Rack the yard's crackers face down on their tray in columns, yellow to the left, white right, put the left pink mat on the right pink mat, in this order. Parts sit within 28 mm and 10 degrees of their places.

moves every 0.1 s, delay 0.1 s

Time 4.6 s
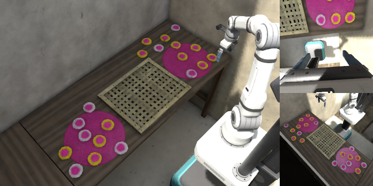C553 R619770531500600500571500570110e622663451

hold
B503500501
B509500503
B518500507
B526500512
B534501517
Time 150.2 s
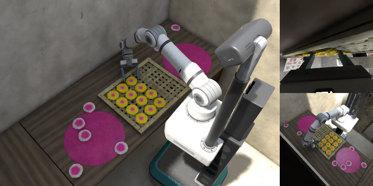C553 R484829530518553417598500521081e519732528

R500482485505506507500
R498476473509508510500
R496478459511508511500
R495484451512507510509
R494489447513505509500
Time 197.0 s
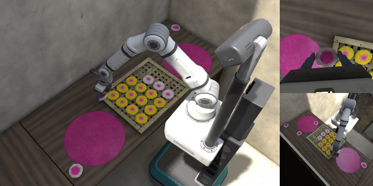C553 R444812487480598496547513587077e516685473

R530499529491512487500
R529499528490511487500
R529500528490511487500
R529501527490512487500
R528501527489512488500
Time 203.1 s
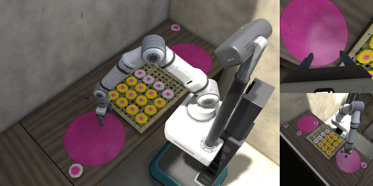C553 R449816446496599490518510598090e513686454

R476501454502487515500
R476502453501487515500
R477502452501487515500
R476502450500487516500
R475503450500488516500
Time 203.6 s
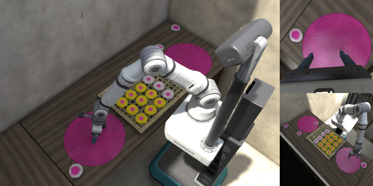C553 R437817421472595490492508599090e512689440

R475504450500489516500
R475505450499489516500
R475505450498489516500
R477506454498490515500
R480506459499492514500
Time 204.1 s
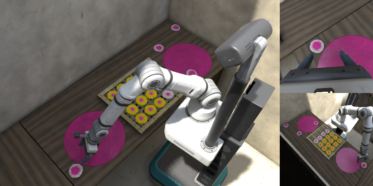C553 R425820394449583480469504595090e509697427

R487504472499495510500
R492502485499497505500
R497501495499499502500
R499501499
hold
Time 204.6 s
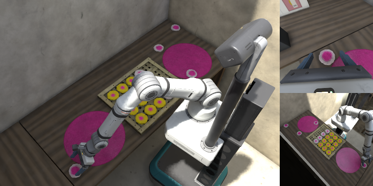C553 R418822381439575474460500592090e506703420

hold
hold
R498507499499500502500
R496514498499500504500
R495520497498500505500
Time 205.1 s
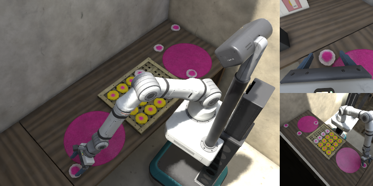C553 R418824381438573473461500592090e506704420

R496522498498500505497
R499521499498500504500
R500518500499500503500
R500513500500500501497
R500508500
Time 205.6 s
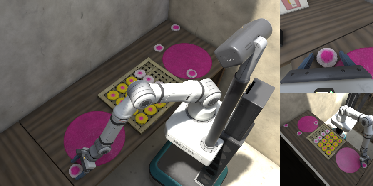C553 R417834380433568471461500592084e501714418

R500504500
hold
hold
R500499500500500500497
hold
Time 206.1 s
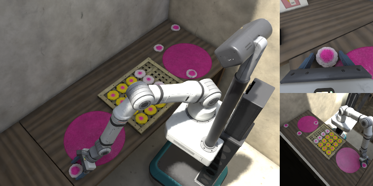C553 R417836380433568471461500592084e500715417

R500500500500500500497
hold
R500500500500500500497
hold
R500499500500500500497
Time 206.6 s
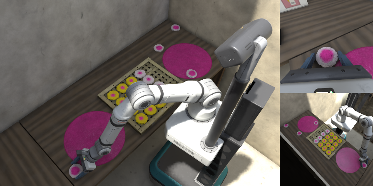C553 R417836380433568471461500592076e500715417

R500495500
R502489502500500499500
R508478507500501497500
R515469513501502494500
R524467522502503491500
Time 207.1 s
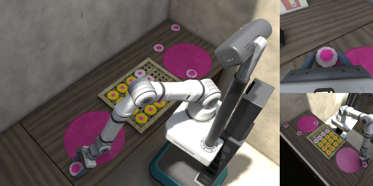C553 R419830382435570472461501592076e502711419

R533473530502504489500
R538480535503505488500
R540485537503505487500
R541488538503506486500
R541491539503506486500
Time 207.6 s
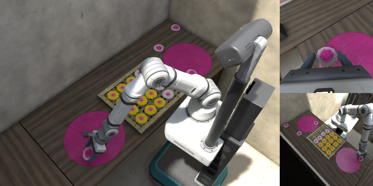C553 R434818397447582479468503595076e514691428

R542493539503506486500
R542495539502507486500
R541496539502507486500
R542496539502508485500
R542497539501509485500
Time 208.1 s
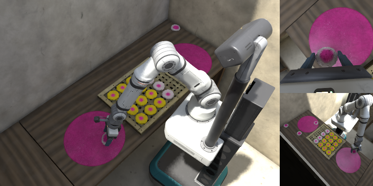C553 R458814419469595489482505598076e523679438

R542498540501509485500
R542499540501510485500
R542499539500511485500
R542499538500512485500
R541499538499512485500
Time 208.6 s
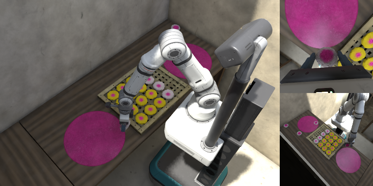C553 R480812440494600493502507600076e530673448

R540500537499513485500
R538500535498514485500
R536501534497514486500
R534501532497514487500
R533501530497515487500
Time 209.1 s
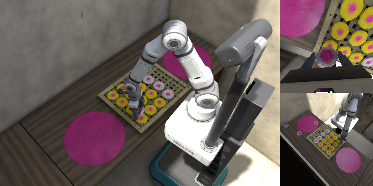C553 R500812459517598488528507596076e533671460

R531501529496516487500
R529502528495516488500
R528502527495516489500
R528501525495515490500
R527501524495516491500
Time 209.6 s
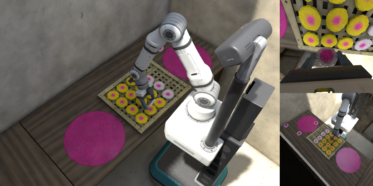C553 R514813473531592474553506584076e533673474

R525502523494516491500
R524502523494516491500
R524502522494516492500
R524502521493517493500
R523502521493517494500
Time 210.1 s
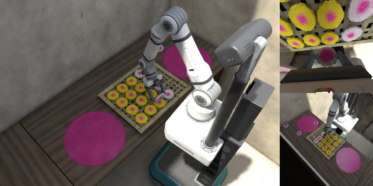C553 R529814486534581453579503562076e535678491

R523503522493517494500
R523503521493517495500
R523503521492517496500
R523504521492517496500
R523505521492517497500
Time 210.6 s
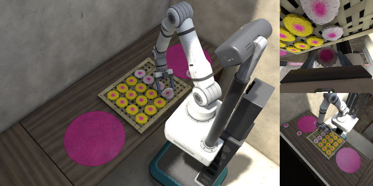C553 R541815498522570432594502533076e543684511

R523506522492517497500
R524507522492517498500
R524509521491516498500
R522510519491515499500
R515509514493511499500
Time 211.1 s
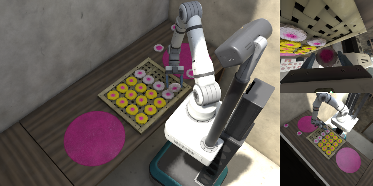C553 R553819510501558418600501502076e559694529

R509506508496506500500
R503503503498502500500
R501501502
hold
hold
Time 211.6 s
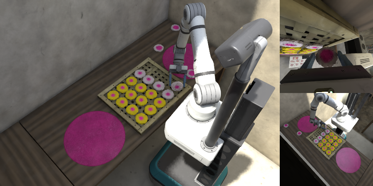C553 R556822513494553415600500494076e565701536

hold
R501506500
R501511501
R501511504
R501508509
R501506511
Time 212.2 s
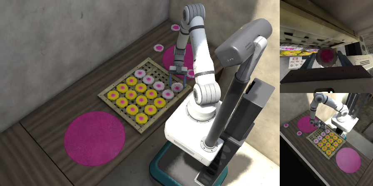C553 R557825514494553415600500494076e565704538

R501506511
R501507508
R501508504500501499509
hold
R500502500501500500500
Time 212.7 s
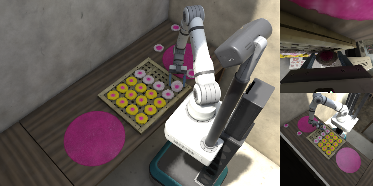C553 R557829518494553415600500493076e566708541

hold
R500499500
R500496500502502500500
R500492500505504501500
R501487502510506501500
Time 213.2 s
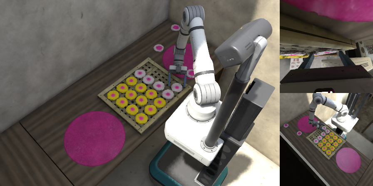C553 R557829519493554416600500492085e566707540

R501484505514508501500
R501485509516509501500
R501487511516510500505
R502490514516510500500
R503491515516510499500
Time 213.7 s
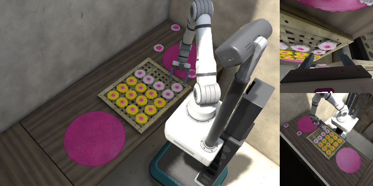C553 R557822521483570431598505480085e573691529

R503493516516510498500
R504494516516510498500
R505495517516510498500
R506495518516510497500
R507496518516509496500
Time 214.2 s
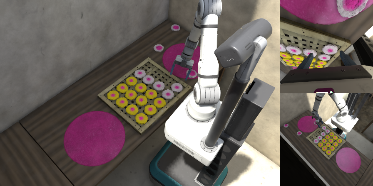C553 R559818531473589462592512463090e578679517

R508497518516509495500
R509498519516510494500
R510499519516510494500
R512499518515509493500
R514500518514509492500
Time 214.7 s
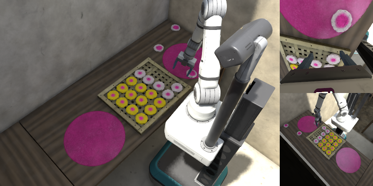C553 R564817541478597494586517451090e579673508

R516501517514510491500
R517502516514510490500
R518503515513509488500
R520504513512508487500
R521506511510508486500
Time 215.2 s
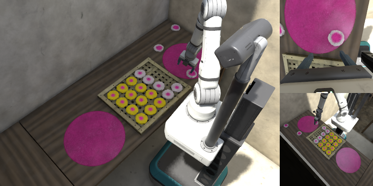C553 R571817549494598519580517442090e577672506

R521508508509508485500
R521512505508507484500
R519513504506505484500
R514511502504503487500
R509507500502502491500
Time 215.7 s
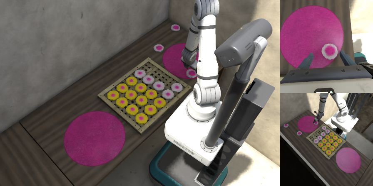C553 R583822554526590535574505433090e572678514

R504504499
R501502500
hold
hold
hold
R502503501503501496500
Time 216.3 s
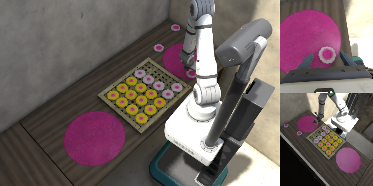C553 R586825554534587537574500432090e569681518

R503508502506501492500
R502513502510501490500
R502515502512500489497
R501516501512499490500
R500516501510499492500
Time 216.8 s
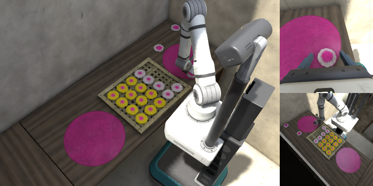C553 R587829555545576547573499431090e561691526

R500513500506499496497
R500509500
R500504499500500500500
hold
R500500500
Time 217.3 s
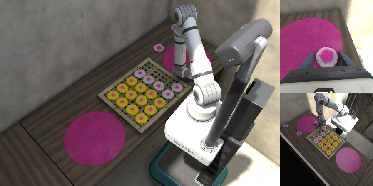C553 R587835555549568554574501432084e554702534

R501500500499500500497
hold
R500500500500500500497
hold
R500500500500500500497
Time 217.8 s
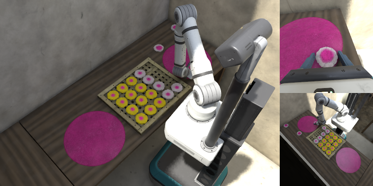C553 R587835555549568554574500432078e554702534

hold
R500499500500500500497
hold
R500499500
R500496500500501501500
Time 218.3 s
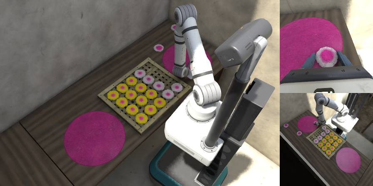C553 R587835555549568554574500432074e554702533

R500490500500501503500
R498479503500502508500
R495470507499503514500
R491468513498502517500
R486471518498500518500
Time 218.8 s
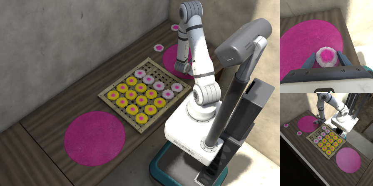C553 R586827556543574552571508430074e561690526

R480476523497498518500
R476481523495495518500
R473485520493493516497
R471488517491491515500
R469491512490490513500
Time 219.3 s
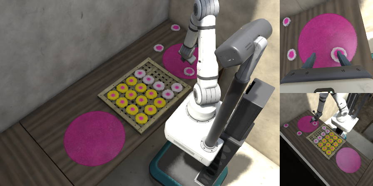C553 R575815567514587546569524432072e572675510

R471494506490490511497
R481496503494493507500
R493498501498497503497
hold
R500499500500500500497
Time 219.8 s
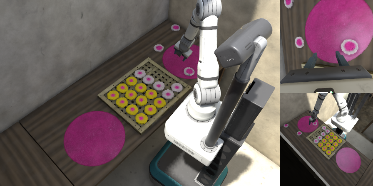C553 R563813570495594535574527438063e574674508

R500500500
R500500500500500500530
hold
R500500500
hold
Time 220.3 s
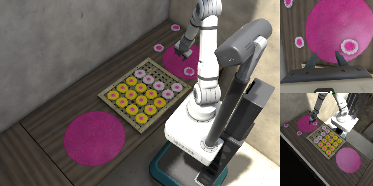C553 R563813570495594535574527438065e574674508

hold
hold
hold
hold
R503500498501500498500
R508501495503500496500
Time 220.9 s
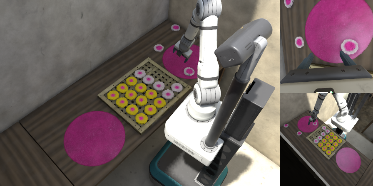C553 R563813570495594535574527438090e574674509

R518503488504500491500
R526507483504500487500
R529511481503500485500
R528515482502499484500
R524519484501498484500
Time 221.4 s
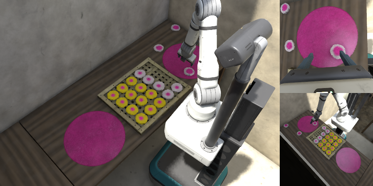C553 R573816564511591541578518440090e573674509

R519522488499497486500
R512517493499498490500
R506510497499499495500
R502505498
R500502499500500499500
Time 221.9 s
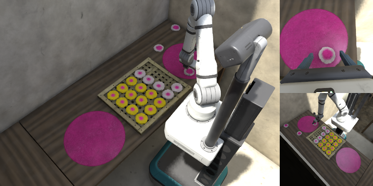C553 R582824558528587541582501443090e569681518

hold
hold
hold
hold
R501503502503501497500
R502508503507501494500
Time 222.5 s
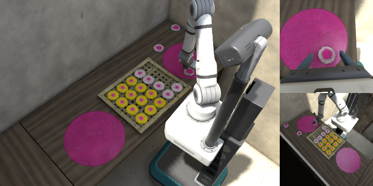C553 R582825558528587541582500443090e569681518

R502513503511501491500
R501515502513500490497
R500516501513499492500
R499516501511499494500
R500513500506499497497
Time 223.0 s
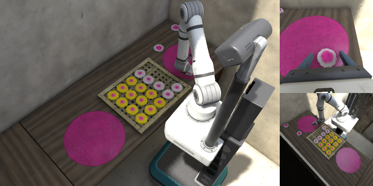C553 R583831559540572556582500443087e559695529

R500508500
R501504500
hold
R500500500
R500499500500500500497
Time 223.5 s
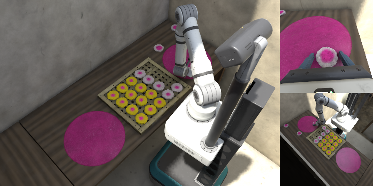C553 R583835560541568560582501443084e555702534

hold
R500500500500500500497
hold
R500500500500500500497
hold
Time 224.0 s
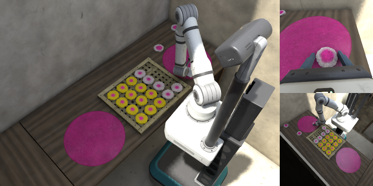C553 R583835559541568560582501443078e555702534

R500500500500500500497
hold
R500499500
R500496500499501501500
R500490500499501503500
R498479499497502508500
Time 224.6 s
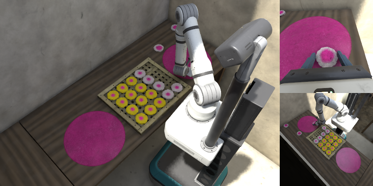C553 R583835560541569560582501443074e556701533

R495470500496503513500
R490467500494502516500
R486470500492500517500
R481475500491497516500
R478480499490496516500
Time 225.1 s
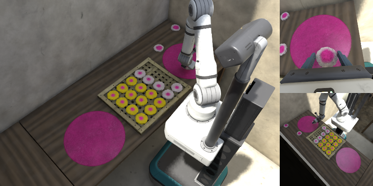C553 R578819560523583550578515440074e567680516

R476486497488495514500
R475489496487493513500
R475492494487492512500
R476494492486492511500
R478496490485492510500
